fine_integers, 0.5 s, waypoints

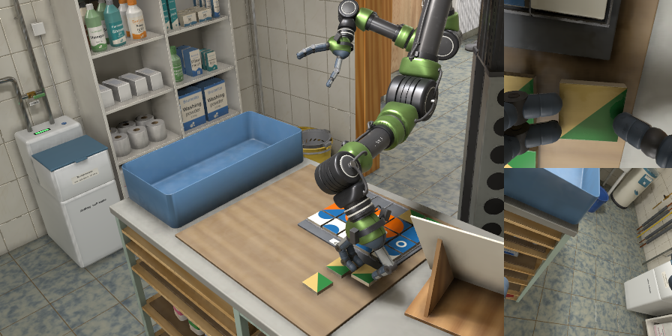R 446 -161 196, 73 46 -50, 68 -45 58, 126, tips 0 -75 146, 12 74 147, -12 74 147. L 288 725 32, -1 2 -100, -76 65 2, 36, tips 0 27 129, 12 -26 131, -12 -26 131. Base. Camera 306 1659 815, 19 -86 -48, -98 -16 -10
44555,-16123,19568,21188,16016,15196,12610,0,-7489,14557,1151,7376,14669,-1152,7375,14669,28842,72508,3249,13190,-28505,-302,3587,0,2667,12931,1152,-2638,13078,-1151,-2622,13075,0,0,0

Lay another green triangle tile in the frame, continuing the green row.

44548,-16147,19562,21184,16010,15207,12610,0,-7483,14560,1152,7361,14675,-1152,7361,14675,27331,67111,5889,25610,-23087,-1909,2132,0,2012,12649,1151,-2141,12903,-1152,-2080,12880,-4,-2,-3
